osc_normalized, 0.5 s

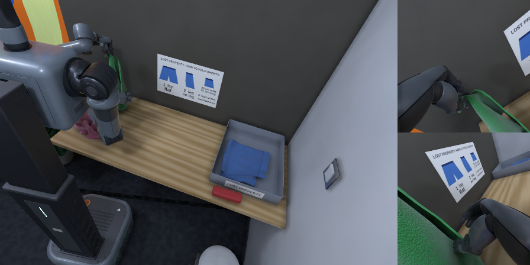R 569 -53 144, 89 13 -43, 15 -99 0, 39, tips 17 19 124, 26 75 124, 6 75 124, -15 75 121. L 606 23 371, 26 -2 -96, -95 14 -26, 0, tips 16 -37 124, 24 -52 125, 6 -52 125, -13 -48 121. Base. Camera -496 -589 954, 73 2 -69, 15 -98 14

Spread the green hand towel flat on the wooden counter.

[0.014, 0.006, -0.003, 0.000, 0.000, 0.000, 0.18, 0.000, 0.000, 0.000, 0.000, 0.000, 0.000, 0.000, 0.000, 0.000, 0.000, 0.000, 0.000, 0.000, 0.000, 0.000, 0.000, 0.000, 0.000, 1.00, 0.000, 0.000, 0.000, 0.000, 0.000, 0.000, 0.000, 0.000, 0.000, 0.000, 0.000, 0.000, 0.000, 0.000, 0.000]
